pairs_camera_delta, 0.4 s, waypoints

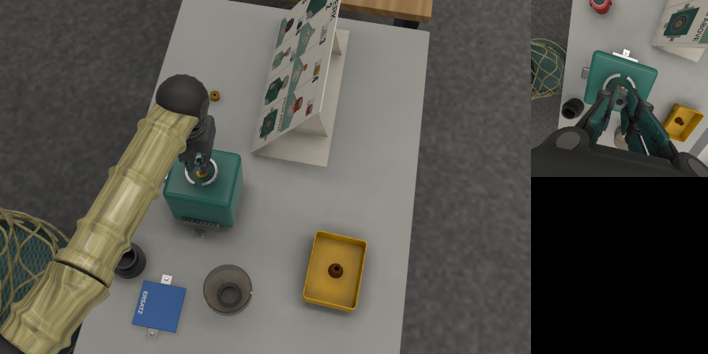R -137 -38 1142, 0 38 92, 98 16 -7, 17. Camera 1275, 0 -39 -92

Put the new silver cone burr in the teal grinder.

position x=-1 y=+4 z=+9 grip=-6
